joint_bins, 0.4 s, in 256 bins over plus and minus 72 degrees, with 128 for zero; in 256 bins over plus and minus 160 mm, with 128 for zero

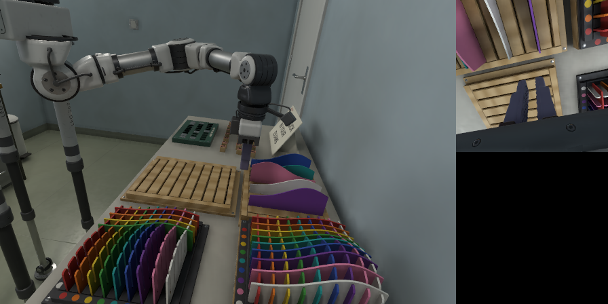R joints -39 103 89 93 77 90 -55, 774 -80 110, 0 0 -100, 1 -100 0, 12. Torso joints 567. Base. Camera 768 -636 397, -6 90 -43, 99 11 10

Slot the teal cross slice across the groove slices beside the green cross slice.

131 125 132 94 131 131 159 28 128 128 128 128
